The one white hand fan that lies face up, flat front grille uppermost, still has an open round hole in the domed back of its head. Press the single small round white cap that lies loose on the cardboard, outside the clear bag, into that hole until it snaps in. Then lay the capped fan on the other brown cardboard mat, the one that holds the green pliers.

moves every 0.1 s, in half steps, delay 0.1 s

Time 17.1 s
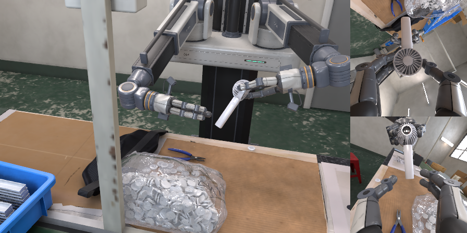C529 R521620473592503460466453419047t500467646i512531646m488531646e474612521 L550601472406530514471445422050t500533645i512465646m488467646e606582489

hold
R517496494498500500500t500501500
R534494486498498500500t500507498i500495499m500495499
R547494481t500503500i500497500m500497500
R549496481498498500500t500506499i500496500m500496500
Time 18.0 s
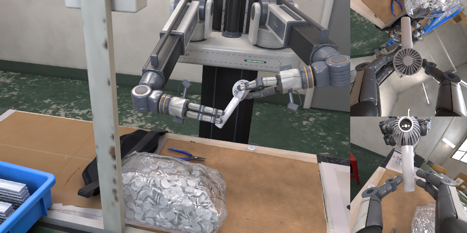C529 R533619467592502461467452419032t500476645i512525646m488525646e484612515 L550601472406530514471445422050t500533645i512465646m488467646e605582489

hold
R500498502t500504500i500496500m500496500
Rt500512500i500488500m500488500 Lt500477494m500520495
Rt500512500i500488500m500488500
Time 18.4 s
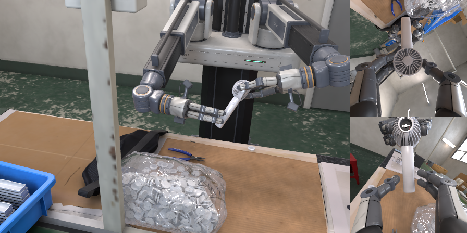C529 R534619467592502461467452419028t500477646i512523647m488522647e484612515 L550601472406530514471445422050t500533645i512466646m488467646e606582489

Rt500505499i500495499m500495499
Rt500512494i500491496m500491496
Rt500520490i500485493m500485493
Rt500521491i500484494m500484494
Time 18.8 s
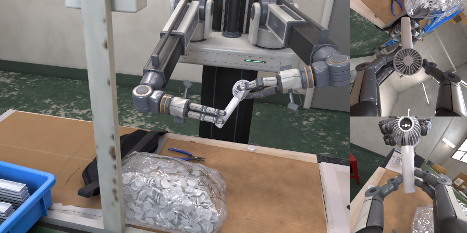C529 R534619467592502461467452419019t500482645i512518646m488518646e484612515 L550601472406530514471445422050t500533645i512466646m488467646e606582489

Rt500521491i500484494m500484494
Rt500522490i500483494m500483494
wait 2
Lt500484497i500518497m500516497
Lt500493502i500504502m500503502
Lt500516506i500487504m500486504
Lt500534502i500467501m500468502
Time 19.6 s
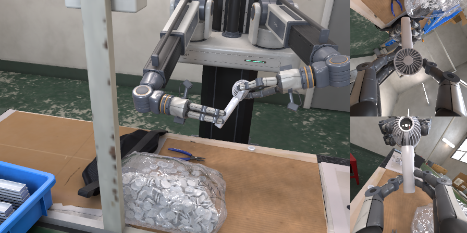C529 R533619467592502461467452419019t500482645i512518646m488518646e484612515 L550601472406530514471445422056t500536648i512463649m488464649e606582489

Lt500538498i500464498m500465499
Lt500525495i500474496
Lt500512496i500488497m500486497
Lt500505498
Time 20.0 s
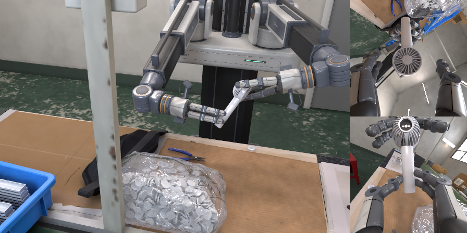C529 R534619467592503461467452419019t500482645i512518646m488518646e484612515 L550601472406530514471445422126t500573646i512428647m488430648e606582489

hold
R501498504502502502500 L509500502498502498500t500493500i500507500m500506499
R500502508509508504500 L529508502496504491500t500488500i500512500m500511500
R499506515516514507500 L552516503492506481500t500489500i500511500m500510500
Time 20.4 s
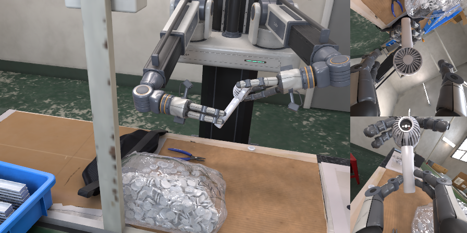C529 R534620468591505459466454418019t500482645i512518646m488518646e485611517 L552602472407532515469445423117t500568646i512434647m488434647e607581488

R500510518523520511500 L570524503488510474500t500491499i500510499m500510499
R501512522527524512500 L580528503487512470500t500493499i500511499m500510499
R501512522528524514500 L582530502487512468500t500494500i500511500m500510500
R501512522528524514500 L579532503486512466500t500494500i500512500m500512500
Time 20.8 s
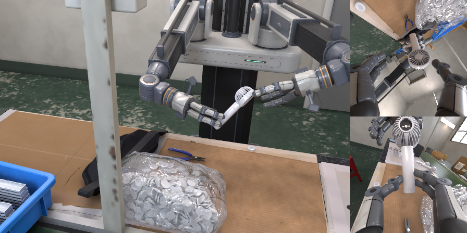C529 R533623471583520448456465417019t500482645i512518646m488518646e489606527 L568608472416551517453446430094t500558645i512447646m488446647e615577486

R500512520528524514500 L568532503484514467500t500493500i500513495m500512497
R501512522528524514500 L555534506484514467500t500492500i500512491m500511494
R500512520528524514500 L539536508487512468500t500492500i500513485m500513486
R500512520528524514500 L521536512487512468500t500492497i500511489m500512487
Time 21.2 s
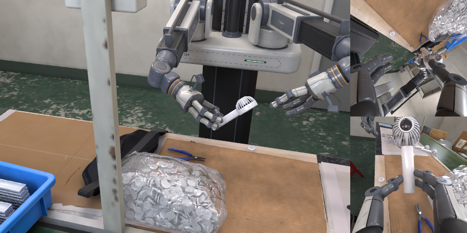C529 R533627475570539441445477420019t500482645i512518646m488518646e496599536 L580616473431571518435452441069t500549646i512464637m488462640e618574487

R502512520528524514500 L505538513486512466500t500491493i500510493m500511490
R502512520528524514500 L491540514486512466500t500491490i500503498m500505496
R500512520528524514500 L477540515486512466500t500487487i500504499m500503499
R500514520530524514500 L467542518484514467500t500489490m500503500
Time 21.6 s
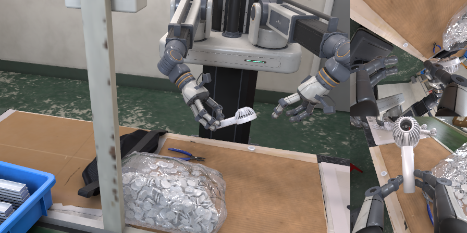C529 R533631479555557440434486426019t500482645i512518646m488518646e503593541 L580625475451586516421464451046t500536635i512473631m488472631e607574491

R502512520530522514500 L461542519484514467500t500492494
R502512518528522514500 L459542519486512466500t500497500i500501500m500501500
R502514518528524514500 L459542519486512466500t500503504i500504499m500503499
R502514518528524514500 L459544519485512469500t500501502i500501500m500501500
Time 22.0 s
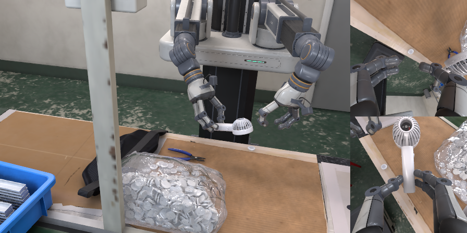C529 R533635482539574445423494436019t500482645i512518646m488518646e511587541 L572635478474596510410480462037t500529631i512475630m488474630e590577497

R502514518528524514500 L461544519485512469500t500497498
R502514518528524514500 L463540518487512470500
R502516516525522513500 L469534515488510474500t500497498i500499500
R503522512523518511500 L478524511492508481500
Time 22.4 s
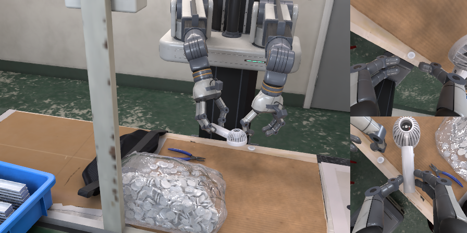C529 R533639486523587456414497449019t500482645i512518646m488518646e519585538 L565643481495600502404496471034t500527629i512476630m488475630e574582505

R502526508518514508500 L487512507495504489500
R501530506514512507500 L495504503
R501532504512510506500
R502530502509508504500
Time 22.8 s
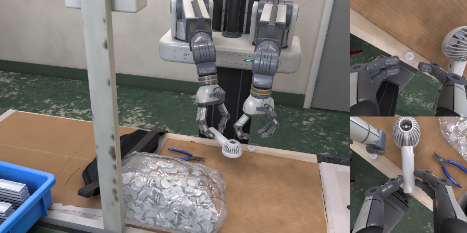C529 R533645487515592464410498456019t500482645i512518646m488518646e523587534 L564646482500600500404500473034t500527629i512475630m488475630e570584506

R500524502507506503500
R500518502505504503500
hold
hold
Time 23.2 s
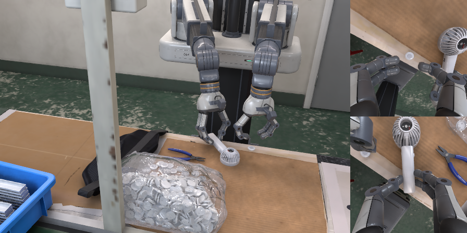C529 R533650487512594467409498459019t500482645i512518646m488518646e524590532 L564646482500600500404500472034t500527629i512475630m488475630e570584506

Rt500520491i500482493m500482493
hold
L500502502t500499500i500501500m500501500
L500514502t500497499i500502499m500502499
L498526500t500499500i500501500m500501500
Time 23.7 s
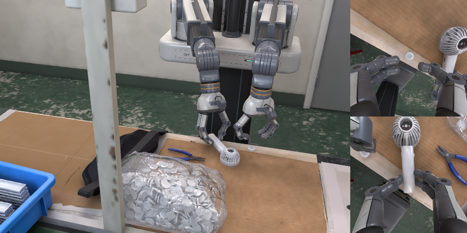C529 R533649487512594467409497459019t500482645i512518646m488518646e524590532 L564647482500600500404500472033t500526629i512476630m488476630e570585506

L498534500t500498499i500502499m500502499
L498534500t500500501i500500501m500500501
L500526500
L500518500
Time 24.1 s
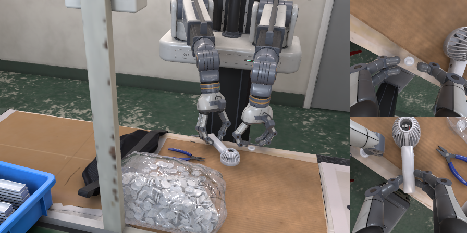C529 R533649487512594467409497459019t500482645i512518646m488518646e524590532 L563654482500600500404500473031t500525630i512476631m488476631e570590506

L500510502
L500506502
hold
hold
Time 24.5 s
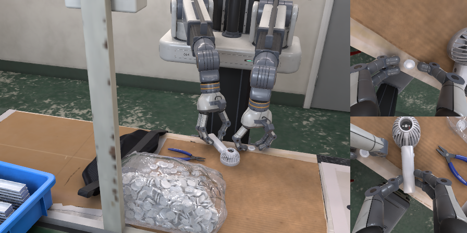C529 R533649487512594467409497459019t500482645i512518646m488518646e524590532 L563656482500600500404500473032t500525630i512476631m488476631e570592506

Lt500495500i500505500m500505500
hold
Li500505500m500505500
Lt500497500i500505500m500505500
Li500505500m500505500
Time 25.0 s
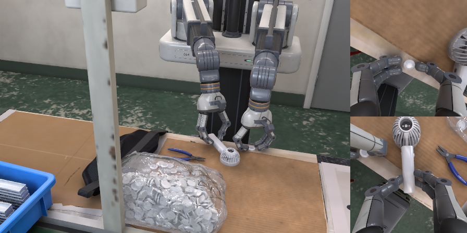C529 R533649487512594467409497459019t500482645i512518646m488518646e524590532 L563656482500600500404500473022t500520630i512481631m488481631e570592506

Lt500497500i500505500m500505500
Lt500497500i500505500m500505500
Lt500496500i500505500m500505500
Lt500501500i500505500m500500499
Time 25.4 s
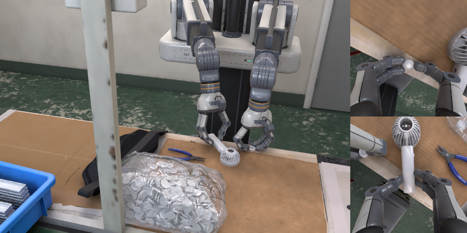C529 R533649487512594467409497459019t500482645i512518646m488518646e524590532 L563656482500600500404500473014t500518630i512487631m488486631e570592506

Lt500500499i500501500m500501499
Lt500498498i500501499m500503499
hold
Lt500497499i500501499
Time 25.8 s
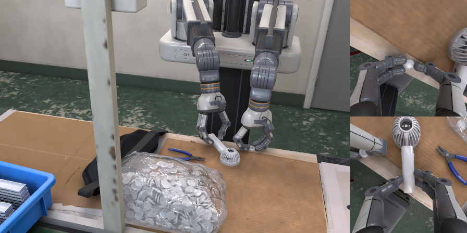C529 R533649487512594467409497459019t500482645i512518646m488518646e524590532 L563656482500600500404500473013t500518629i512489631m488487631e570592506

Lt500497499
hold
hold
L500492502t500497499i500502499m500503499
L498484500
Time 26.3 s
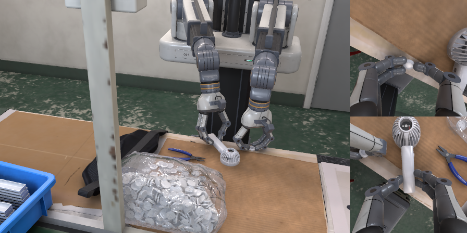C529 R533649487512594467409497459019t500482645i512518646m488518646e524590532 L563655482500600500404500473012t500517629i512489630m488487631e570592506

L496468499t500496499m500504498
L493454495
L485440489
L475436481i500503499
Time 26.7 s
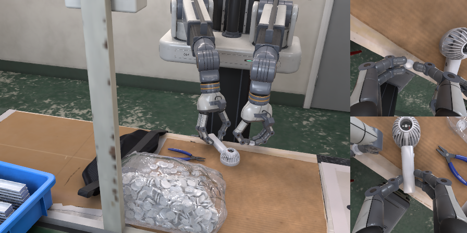C529 R533649487512594467409497459019t500482645i512518646m488518646e524590532 L562647480500600500404500473011t500517630i512489630m488487631e568585505

L461448470
L446466459
L436482451
L435490449
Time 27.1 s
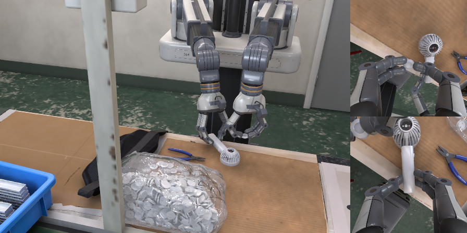C529 R533649487512594467409497459019t500482645i512518646m488518646e524590532 L552640472500600500404500472011t500517630i512489631m488487631e559579496

L449498462
L468502476
L485504489
L493502495498500500500
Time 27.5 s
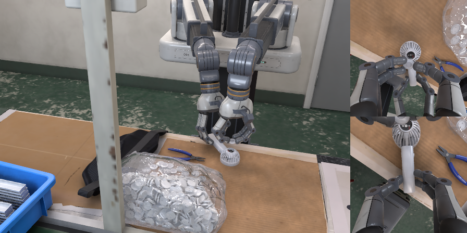C529 R533649487512594467409497459019t500482645i512518646m488518646e524590532 L544640466500600500404500472011t500517630i512489631m488487631e552579490

hold
hold
L500496502
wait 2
L502504500
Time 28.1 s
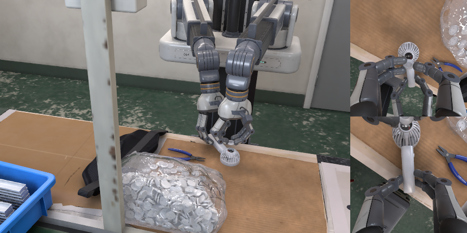C529 R533649487512594467409498459019t500482645i512518646m488518646e524590532 L543640466500600500404500472011t500517630i512489631m488487631e552579490

L502510498
L503516495
L503516495
L502514498
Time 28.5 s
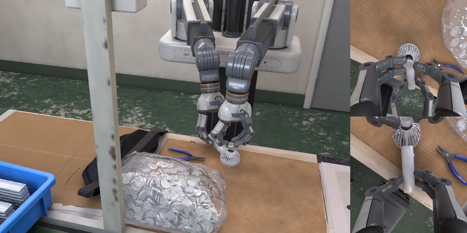C529 R533649487512594467409498459019t500482645i512518646m488518646e524590532 L544643465500600500404500472011t500517630i512489631m488487631e552582489

L500512500
L500508502
L500504502
hold
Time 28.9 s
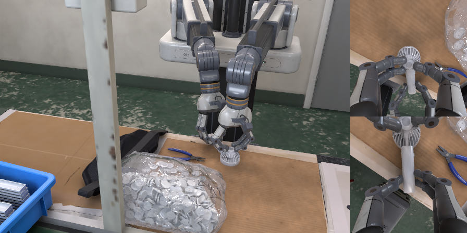C529 R533650487512594467409498459019t500482645i512518646m488518646e524590532 L544646465500600500404500472011t500517630i512489631m488487631e552584489

L500500502t500497499i500502499m500503499
Lt500499500i500501500m500501500
Lt500501500i500499500m500499500
Lt500503500i500498500m500498500
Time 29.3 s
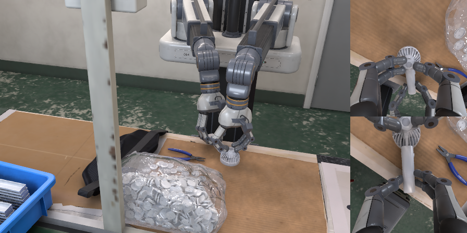C529 R533650487512594467409497459019t500482645i512518646m488518646e524590532 L544646465500600500404500472012t500517630i512489631m488487631e552584489

Lt500504500i500496500m500496500
Lt500505500i500495500m500495500
Lt500505500i500493500m500493500
Lt500502500m500494500
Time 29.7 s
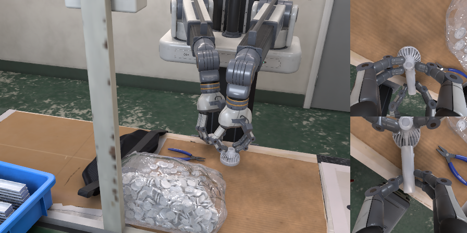C529 R533649487512594467409497459019t500482645i512518646m488518646e524590532 L544646465500600500404500472022t500522630i512484631m488483631e552584489

Lt500499500
Lm500499500
Lm500501500
Lt500499500
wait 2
L500490502
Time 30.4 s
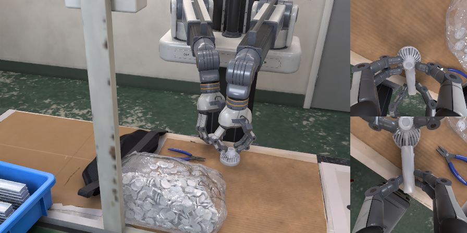C529 R533649487512594467409497459019t500482645i512518646m488518646e524590532 L544646465500600500404500472023t500521630i512480631m488480631e552584489

L500484502
L509482504
L518486506
L525494509
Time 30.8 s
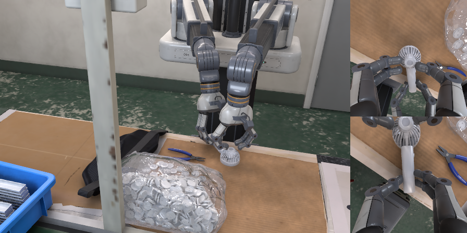C529 R533649487512594467409498459019t500482645i512518646m488518646e524590532 L546644465500600500404500472023t500521630i512480631m488480631e554582489

L522500507
L513506505
L505508503
L500510502
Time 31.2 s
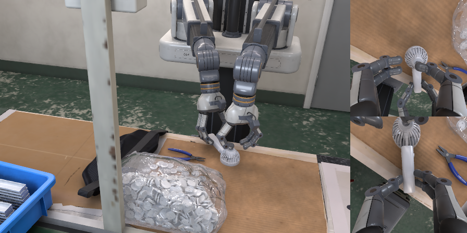C529 R533649487512594467409498459019t500482645i512518646m488518646e524590532 L549645466500600500404500472023t500521630i512480631m488480631e556583490

L500508502
L500510502
L500514502
L500516502
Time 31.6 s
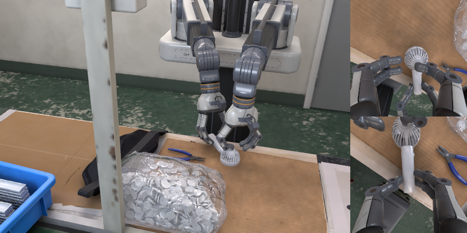C529 R533650487512594467409497459019t500482645i512518646m488518646e524590532 L548646466499600499404499473022t500519627i512480631m488480631e556584490

L502518502t500502503
hold
Lt500503505
L505502503t500504506
L504490501
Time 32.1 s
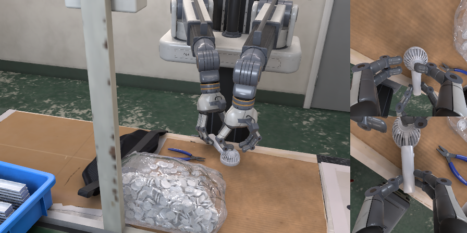C529 R533650487512594467409497459019t500482645i512518646m488518646e524590532 L548647466499600499404498473021t500519626i512480631m488480631e557585490

L498472502t500504507
L493458504
Rt500519492i500482492m500482492 L489454505t500500501
L490460502t500498497
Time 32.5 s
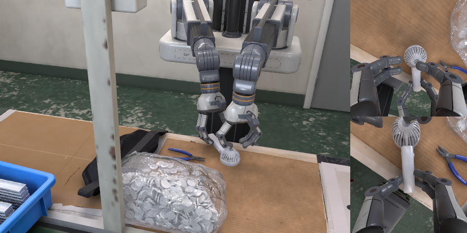C529 R533649487512594467409497459019t500482645i512518646m488518646e524590532 L548641466500600500404499472026t500523633i512480631m488480631e555579491

L492476502
hold
hold
L500496502
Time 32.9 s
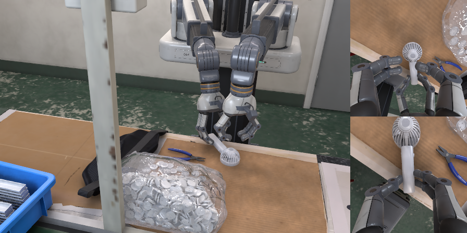C529 R533649487512594467409498459019t500482645i512517646m488518646e524590532 L546637466500600500404500472024t500521630i512480631m488480631e554577490

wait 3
R491476504496502499500 L511474493
R480454504493504497500 L519452485
R471430507488506494500 L527440482492504500500
R462420506486508493500 L529442485484510500500
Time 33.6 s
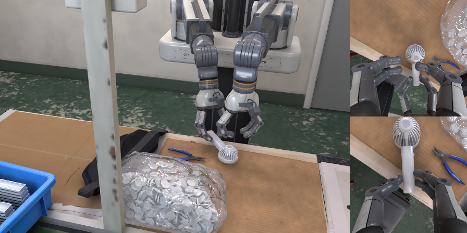C529 R531644487513593464408497461019t500482645i512517646m488517646e521585536 L549631464500600499404500473024t500521630i512480631m488480631e557571489

R452418507482512494500 L529450492473514500500
R441424503480514494500 L526460496467516499500
R431434501478516495500 L524468499463518498500
R418442502476518493500 L522468499463520498500
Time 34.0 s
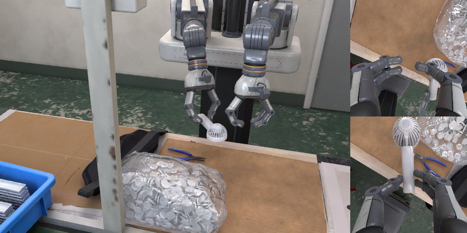C529 R520628488513587452405497469019t500482645i512517646m488517646e512575544 L554622462499598480402496483024t500521630i512480631m488480631e563565500

R408452502474520494500 L524468499463520498500
R402458501472522494500 L524468499463518500500
R398466504477524497500 L524468499463518500500
R398474510483526498500 L522468499463518500500
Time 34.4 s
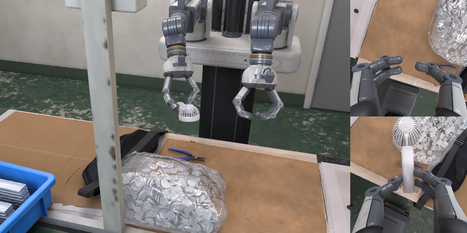C529 R501619487509576436401497484019t500482645i512517646m488517646e499574553 L559616460495590456400494498024t500521630i512480631m488480631e570565513

R397482515489526498500 L524470499463520500500
R398490519494526499500 L526470496463520500500
R396496521498526500500 L526470496463518498500
R396500521500526500500 L524470497465518500500
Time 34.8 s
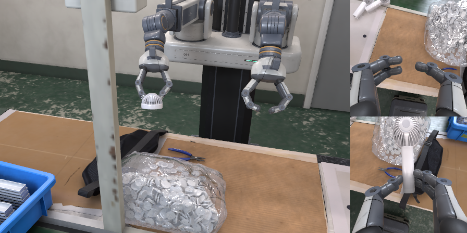C529 R479616490497572430400498502019t500481645i512517646m488517646e488574557 L564610459488576436401496514024t500521630i512480631m488480631e578567524

R396506521504526499500 L520474500469516501500
R398512519506526501500 L516480498475512499500
R399520516512526497500 L510488500485506499500
R401528514516526497500
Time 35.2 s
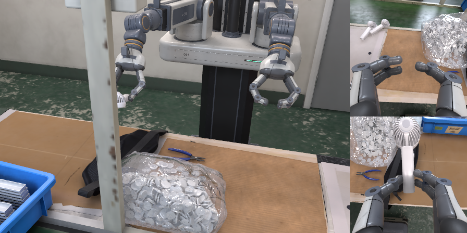C529 R458618495486574434402498520019t500481645i512517646m488517646e476575557 L567605458481562424403500524024t500521630i512480631m488480631e583570529

R402536510519526494500
R404542509521524493500
R406544509523524493500
R406546509523524493500
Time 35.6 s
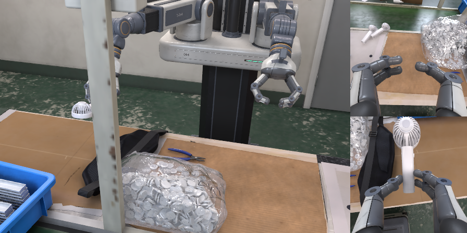C529 R437626497480583448407500536019t500481645i512517646m488517646e462577549 L568605458481562423403500524024t500521630i512480631m488480631e584570529

R410546508523522493500
R413548507521522493500
R428550506517518494500
R444552504513514495500
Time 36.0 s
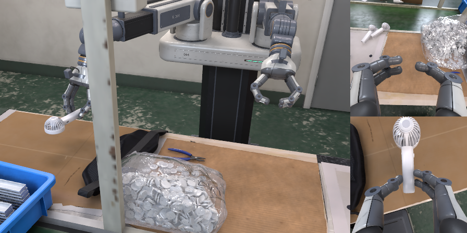C529 R419637499478591465414498550019t500481645i512517646m488517646e446582540 L568605458481562424403500524024t500521630i512480631m488480631e584570529

R462550506509510496500
R474544504505508497500
R488530503
R497518503
